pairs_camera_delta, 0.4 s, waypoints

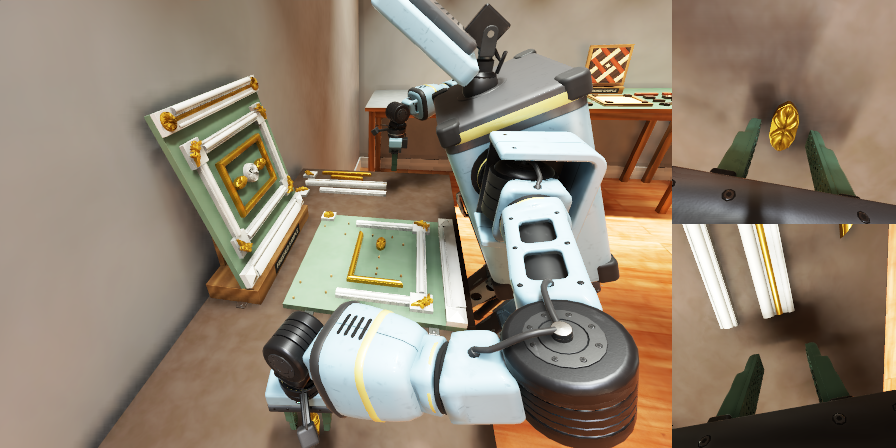R 236 -237 1313, 4 84 54, 19 -54 82, 44. L -45 343 565, 5 84 55, -100 1 7, 47. Base. Camera 623, -5 -84 -54

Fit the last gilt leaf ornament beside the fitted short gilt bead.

R: position x=+0 y=+0 z=+0 | L: position x=+1 y=+14 z=+9 | base forward=+0 left=+0 turn_left=+0.0
